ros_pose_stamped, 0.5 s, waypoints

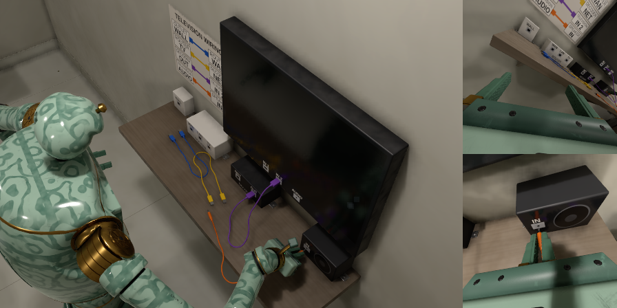R 587 -313 855, 79 10 -61, 12 -99 0, 9. L 215 418 798, 99 -10 -7, -6 -92 38, 110. Base. Camera 47 -850 2169, 33 57 -75, 86 -51 -1
right_pose: {position: {x: 0.5871, y: -0.3132, z: 0.8552}, orientation: {x: -0.895, y: -0.055, z: -0.442, w: 0.028}}
right_gripper: {position: 0.0086}
left_pose: {position: {x: 0.2151, y: 0.4182, z: 0.7979}, orientation: {x: 0.724, y: 0.107, z: 0.661, w: 0.166}}
left_gripper: {position: 0.1100}
base: {forward: 0.0000, left: 0.0000, turn_left: 0.000}

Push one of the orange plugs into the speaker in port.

right_pose: {position: {x: 0.5998, y: -0.3112, z: 0.8551}, orientation: {x: -0.895, y: -0.055, z: -0.442, w: 0.028}}
right_gripper: {position: 0.0000}
left_pose: {position: {x: 0.2151, y: 0.4181, z: 0.7979}, orientation: {x: 0.724, y: 0.107, z: 0.661, w: 0.166}}
base: {forward: -0.0001, left: 0.0001, turn_left: 0.000}
